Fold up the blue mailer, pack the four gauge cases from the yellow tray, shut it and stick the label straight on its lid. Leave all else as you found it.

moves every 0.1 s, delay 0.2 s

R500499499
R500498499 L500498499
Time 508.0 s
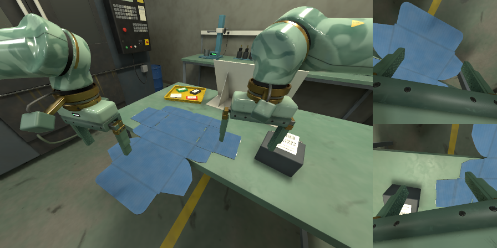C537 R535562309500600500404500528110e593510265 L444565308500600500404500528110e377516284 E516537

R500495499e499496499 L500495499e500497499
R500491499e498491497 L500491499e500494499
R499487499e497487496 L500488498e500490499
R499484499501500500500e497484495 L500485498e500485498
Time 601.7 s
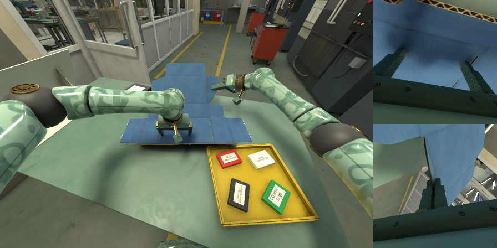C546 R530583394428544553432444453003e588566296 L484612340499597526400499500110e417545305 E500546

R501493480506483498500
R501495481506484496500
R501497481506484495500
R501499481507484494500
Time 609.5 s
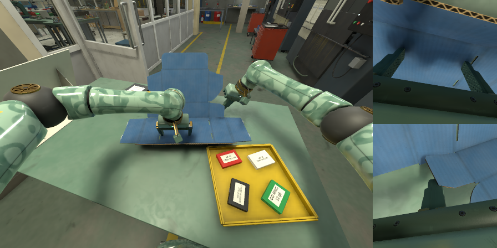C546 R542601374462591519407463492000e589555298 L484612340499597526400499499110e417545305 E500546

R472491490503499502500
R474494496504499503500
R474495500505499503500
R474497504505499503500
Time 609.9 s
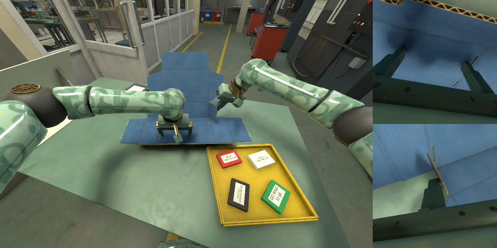C546 R529596367460589522408461489000e593554296 L484612340499597526400499499110e417545305 E500546

R474500508505499503500
R477505512505499503500
R480505511504499503500
R490490495499500500500
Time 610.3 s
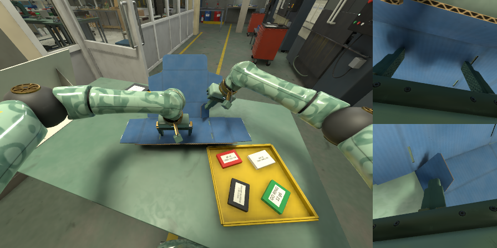C546 R518596370456585528410459485000e588556298 L484612340499597526400499499110e417545305 E500546

R502473477494501496500e510477499
R514471465492501495500e521473494
R522479460491500495500
R528490459490500494500
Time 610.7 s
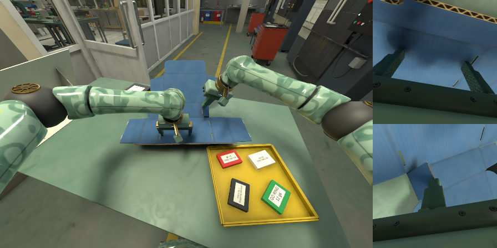C546 R518588362459588524409461488000e591549298 L484612340499597526400499499110e417545305 E500546

R530497459490501494500
R529502457490501495500
R528503456490500495500
R527504455490500494500
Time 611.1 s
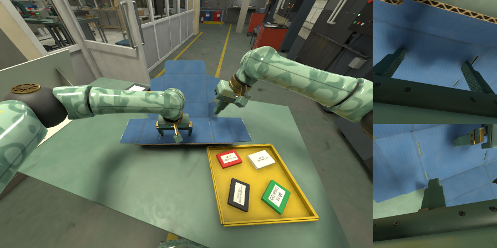C546 R528586346465593514406466493000e600545293 L484612340499597526400499499110e417545305 E500546

R525505454490501494500
R524506454490501494500
R521508456491500494500
R511517468494500496500
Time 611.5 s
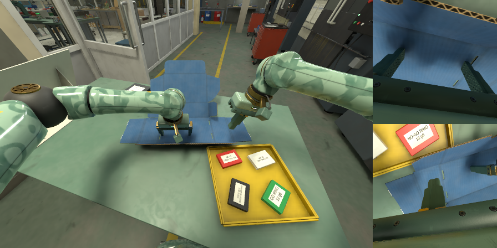C546 R539588326473596502404473498000e611542284 L484612340499597526400499499110e417545305 E500546

R499526483
R491531495
R490529502
R496517508500500501500
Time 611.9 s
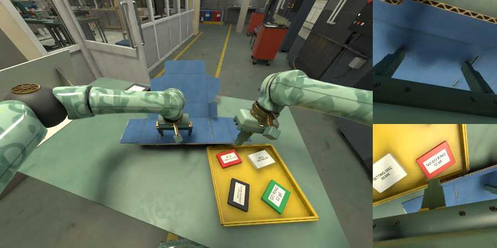C546 R541598315477597495403477500000e615545280 L484612340499597526400499499110e417545305 E500546

R502505514
R503496525500500502500
R500490535499500503500
R493490536500501504500
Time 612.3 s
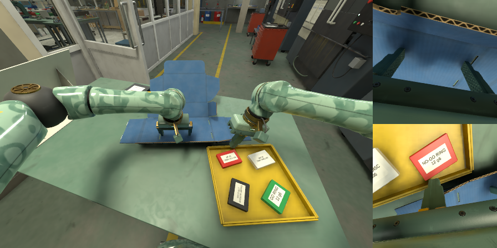C546 R540602322475597495403475500000e612548282 L484612341499597526400499499110e417545305 E500546

R486491530500501505500
R480492521500500505500
R476492513500500505500
R474494507499501505500
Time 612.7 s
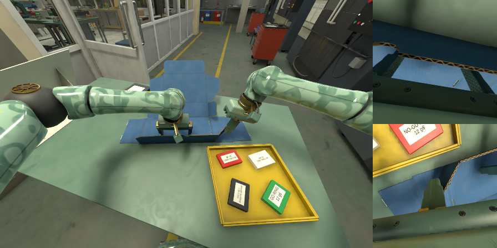C546 R536598333469595494405469501000e607548287 L484612340499597526400499499110e417545305 E500546

R474496503499501505500
R475498499499501505500
R477500495498500504500
R478503490498500504500
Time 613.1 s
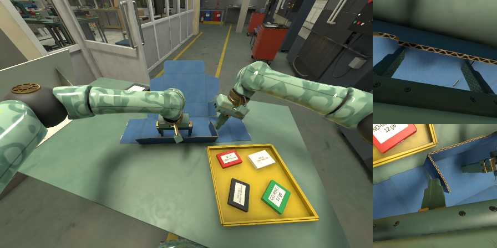C546 R524596336462592492408462502000e599549293 L484612340499597526400499499110e417545305 E500546

R480503490
R490487505500501499500
R503470523501500494500
R516469532502499492500
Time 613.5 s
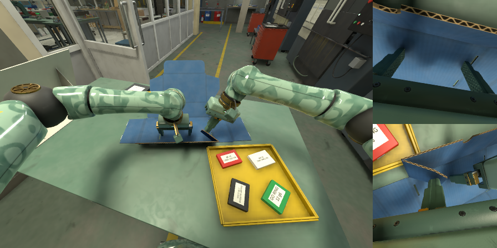C546 R516594334460591491408460503000e596548295 L484612340499597526400499499110e417545305 E500546

R528477532502499492500
R538488528502500492500
R544497524502500491500
R547506516502500491500
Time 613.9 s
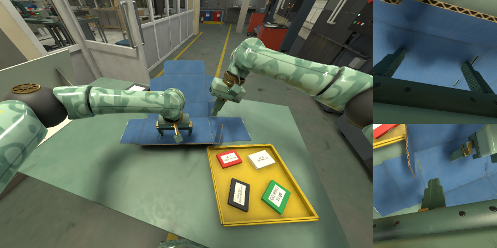C546 R527584347471595493404471501000e592539298 L484612340499597526400499499110e417545305 E500546

R549511508502500492500
R550515503502499492500
R549517500502499491500
R547520499502500491500
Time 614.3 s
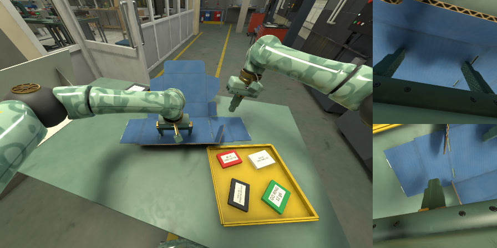C546 R549588352483598496402483500000e598540294 L484612340499597526400499499110e417545305 E500546

R544524499502500492500
R537532499502499492500
R528537500502499492500
R515525500502500495500
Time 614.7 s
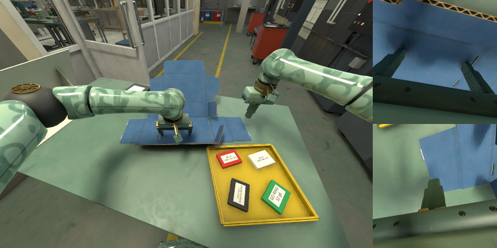C546 R568599351495600499400495499000e605545289 L484612340499597526400499499110e417545305 E500546

R505508500501500498500
hold
hold
hold
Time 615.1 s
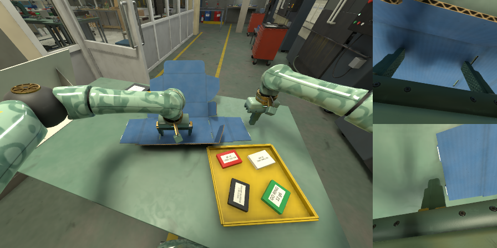C546 R572605351500600500400500499000e606547288 L484612340499597526400499499110e417545305 E500546

hold
hold
R499499500
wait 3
R500511499 L500507500
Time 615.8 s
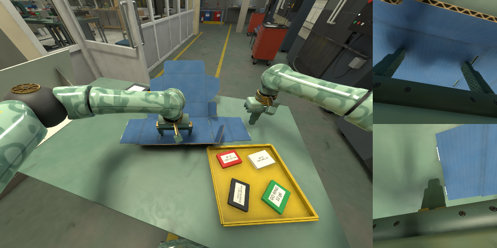C546 R571605351500600500400500499000e606547288 L484612340499597526400499499110e417545305 E500546

R500520499 L500509500
R500518499 L500510500
R499510500
R496505501
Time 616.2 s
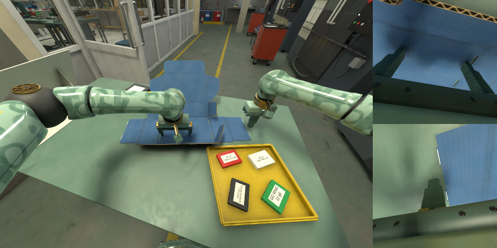C546 R571611351500600500400500499000e606550288 L484612341499597526400499499110e417545305 E500546

R491501501
R490501501
R492501501
R494500500
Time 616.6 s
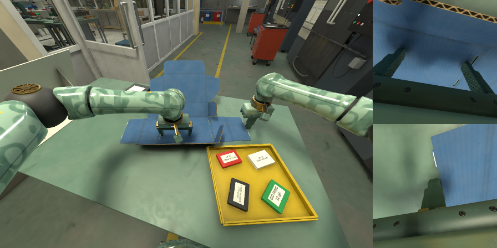C546 R569612351500600500400500499000e605551289 L484612341499596526400499499110e417545305 E500546

R494499500 L500510500
R494497500500499505500
R494495500499499509500
R494494500499500514500
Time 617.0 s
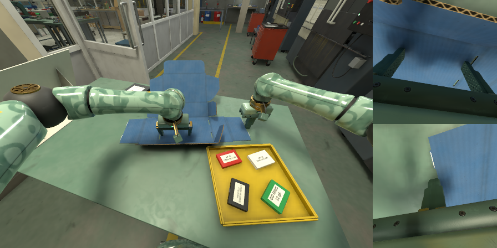C546 R569612351500600500400500499000e605551289 L484612341499597526400499499110e417545305 E500546

R493492500499500518500
R492491500499500520500
R490491500499500520500
R489491500499500520500
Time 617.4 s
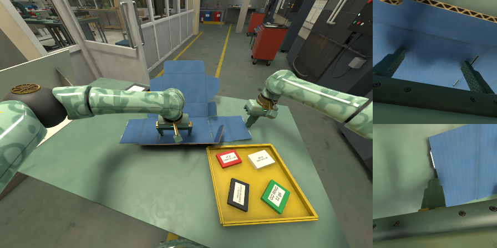C546 R568608351476597500403476499000e609552285 L484612341499597526400499499110e417545305 E500546

R487491501499500520500 L500510500
R485490501500500517500
R483490500500500512500
R483492500499500508500
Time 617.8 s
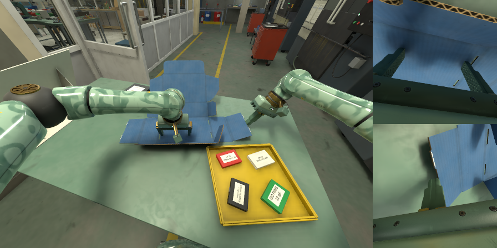C546 R565603351452588500412452499000e611555282 L483612341499596526400499499109e417545305 E500546

R484492501499500506500
R484493501500500506500
R484494501500500505500
R484489500500500504500
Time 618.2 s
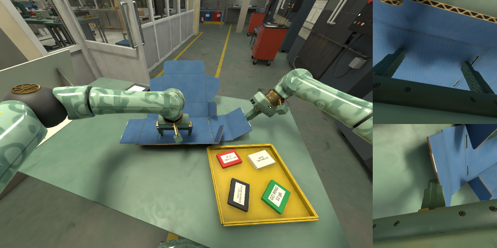C546 R558600351443582499418443499000e611555282 L484612341499597526400499499109e417545305 E500546

R483481501
R480475501
R476474501500500501500
R472476501500500500500
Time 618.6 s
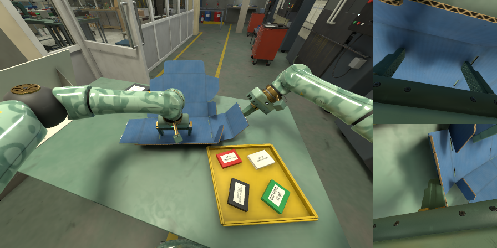C546 R551592351440580499420440499000e610553284 L484612341499597526400499499109e417545305 E500546

R467478501500500498500e489485512
R463483501500500496500
R462489501500500494500
R463495501500500493500
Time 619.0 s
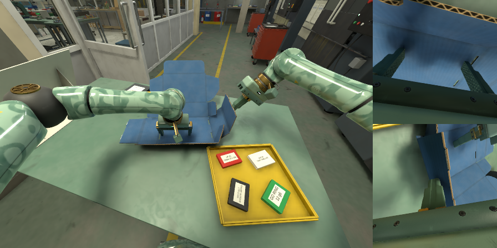C546 R538582350443582499418443499000e605547289 L484611341499597526400499499109e417545305 E500546

R463500500500500492500
R465504500501500492500
R472506500501500493500
R500503501500500496500
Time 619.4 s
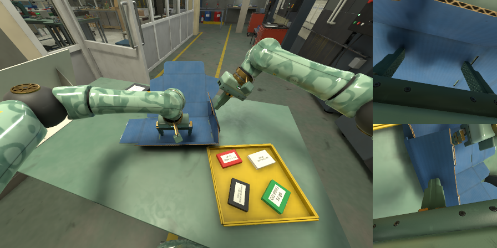C546 R524581350452588499412452499000e597544295 L484612340499597526400499499109e417545305 E500546

R528497502
R541497502
R541500501
R541502501500500499500
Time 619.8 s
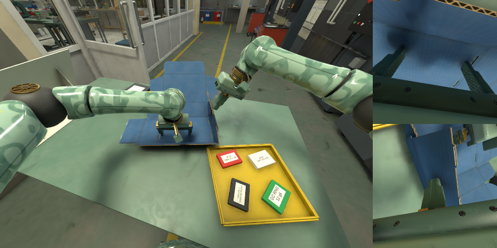C546 R529581350456590500410456499000e598542295 L484611341499597526400499499109e417545305 E500546

R542503502
R542504502499500499500
R539505502
R524503501
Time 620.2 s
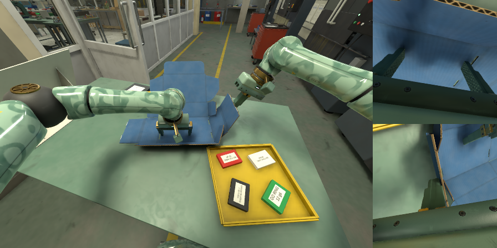C546 R548582350457590500410457498000e606543288 L484611340499597526400499499109e417545305 E500546

hold
hold
hold
hold
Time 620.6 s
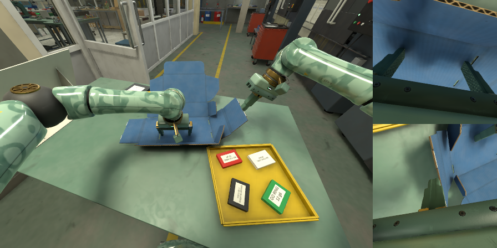C546 R554583350457591499410457499000e608543287 L484611340499597526400499499109e417545305 E500546

hold
R500501502
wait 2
R500501501
hold
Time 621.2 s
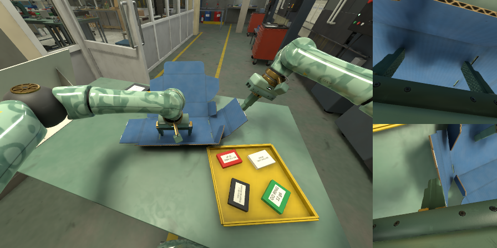C546 R554583351458591499409458499000e608543287 L484611340499597526400499499109e417545305 E500546

hold
R506488502502493498510 L497493513499501496485
R510475502503486497515 L491477525498501493469
R499473501504483497500 L476471525499502491500
R484479499504483496508 L462477515500502492484
R472488499504483496500 L453486508500501492500
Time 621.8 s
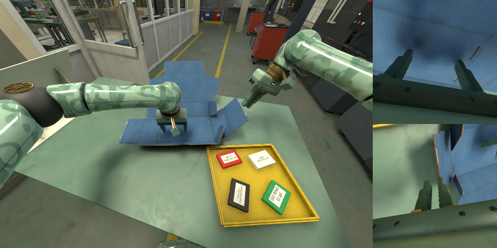C546 R556576351460592497409460485015e606539288 L481605346505597524400505500078e411543303 E500546

R467496499503483496507 L449491504499501492485
R467501499503483496500 L449494503499502493500
R467501499504483496507 L450494504499502493484
R466501498504483497500 L454495513499501493500
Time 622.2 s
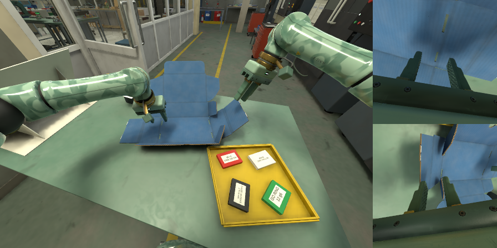C546 R544572351467594492415467460030e596537295 L460599350517596523402517503047e391545293 E500546

R466502498504484497508 L461495526499501493484
R467502499504484497500 L476496538498502493500
R467502500504484497507 L489497546499502493485
R468503499504484496500 L498498548499501493500
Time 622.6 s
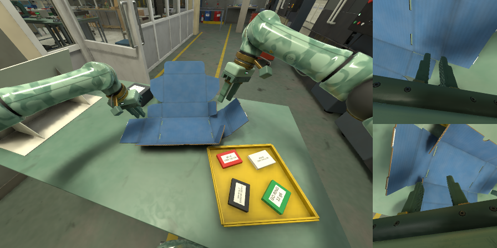C546 R529573350475596491426475437045e585536300 L442597359529594520404528505015e387547290 E500546

R470504498503484496508 L500499546499501494500
R472509499503484497500 L502499530
R474516499504484497508 L502500511501500499500
R479523498504484497500
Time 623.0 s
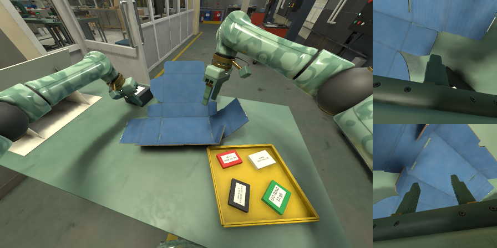C546 R517574350482598490441481422060e575536303 L440596377538591517408538506000e400549298 E500546

R486528498504484497507
R493532499504483497500
R496533499504483497507
R497532499504484497500
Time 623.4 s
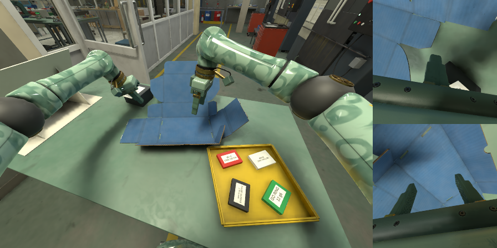C546 R508584350489599492461489409075e566542305 L441596380539590518408539506000e403549300 E500546

R498532499504483496508
R498533499504483496500
R498533499504484497500
R499523499503490498500
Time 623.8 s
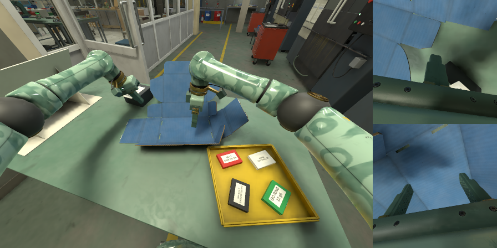C546 R506598350496600496486496401090e563551305 L441596380539590518408538506000e403549300 E500546

R499513499502496499500
R500507499
R500506499
R500506499
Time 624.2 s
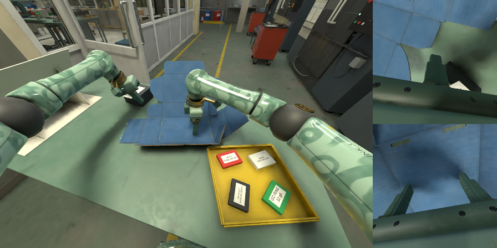C546 R506609350500600500502500400090e561559304 L441596380539590518408538506000e403549300 E500546

R500505499
R500505499
hold
hold
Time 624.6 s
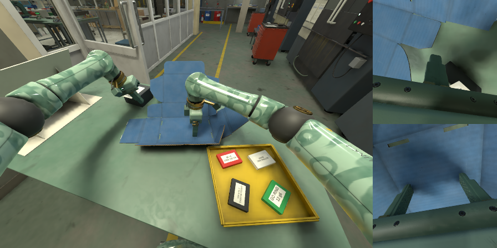C546 R506611350500600500502500400090e561560304 L441596380539590518408538506000e403549300 E500546

L505512509501500499500
L509525518503500499500
L513532515503501498500
L514529506503501498500
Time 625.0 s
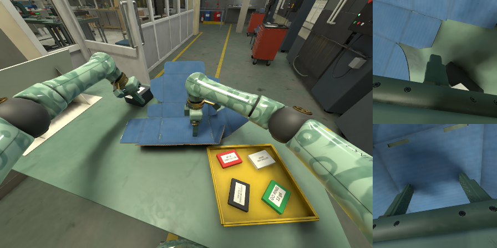C546 R506611350500600500502500400090e561560304 L443602384540590519408539507000e409552302 E500546

L508517495501500499500e493507496
L502501484499499500500
L504491470497499500500
L508478461496500500500
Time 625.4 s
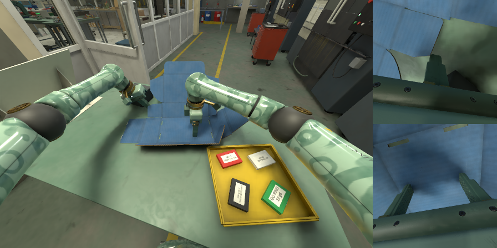C546 R506611351500600500502500400090e561560304 L446608384541589521409540509000e411555302 E500546

L520478462
L528482471499501499500
L529487482502500499500
L526490491504500499500
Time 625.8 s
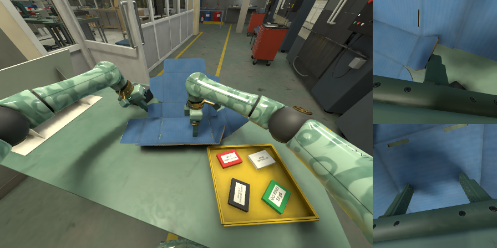C546 R506611351500600500502500400090e561560304 L451601369540590518408540507000e396551296 E500546

L526493496504501498500
L526494500504501498500
L525498505505501498500
L524501509505500498500
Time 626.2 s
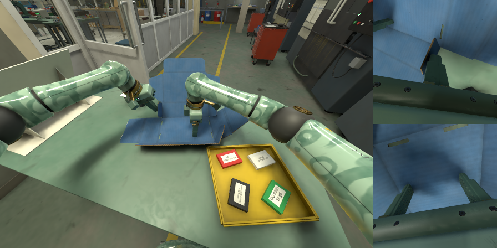C546 R506611350500600500502500400090e561560304 L464597365542588524409541510000e396550296 E500546

L523506512505500498500
L520506512504501498500
L510491498500501501500
L500474481495500503500
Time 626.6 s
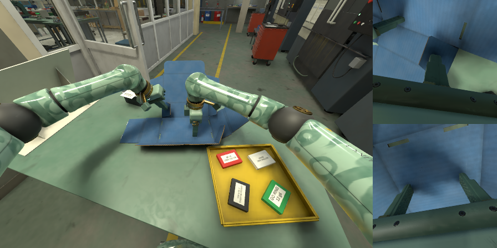C546 R506611350500600500502500400090e561560304 L474598370545585530410542514000e402552299 E500546

L491471470493499504500e485473494
L485478465492499504500
L480488463492500504500
L477495462492500505500
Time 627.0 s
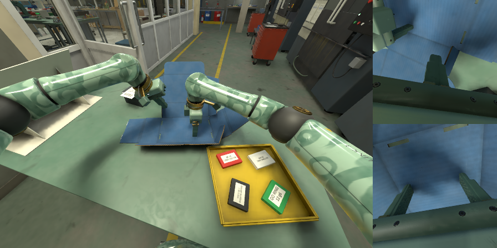C546 R505611351500600500502500400090e561560304 L471588359540589523408539509000e397543297 E500546

L476500461491499505500
L476502461491499505500
L477504460491500505500
L478505459491500504500
